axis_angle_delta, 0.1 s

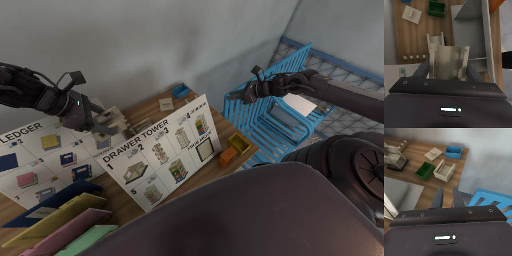R 482 -440 167, 67 42 -62, 53 -85 0, 22. L 499 78 265, 1 -46 -89, -100 -2 0, 77. Base. Camera 118 -36 650, 49 -26 -83, -47 -88 0

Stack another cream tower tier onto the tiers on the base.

right position: 0.0 0.0 0.0
left position: 0.4 -2.3 -2.1; rotation: 0.85 0.22 -0.47 1.9; gripper: 6.7
base: 0.0 0.0 0.0
